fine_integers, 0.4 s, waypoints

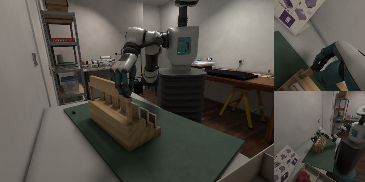R 599 -322 240, 7 2 -100, 90 -44 6, 8, tips 13 35 124, 24 59 125, 6 58 125, -10 43 56, -22 42 51. Base. Camera 1075 -256 387, -96 -7 -29, -6 100 -4
59919,-32159,24039,26463,16546,1174,797,1333,3533,12376,2432,5854,12463,630,5806,12467,-1001,4293,5585,-2198,4151,5078,0,0,0

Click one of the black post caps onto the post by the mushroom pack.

59909,-32206,23581,26724,16098,1059,0,1820,6330,11169,2066,4375,11766,540,4699,11962,-1013,4317,5574,-2167,4150,5070,3,31,0
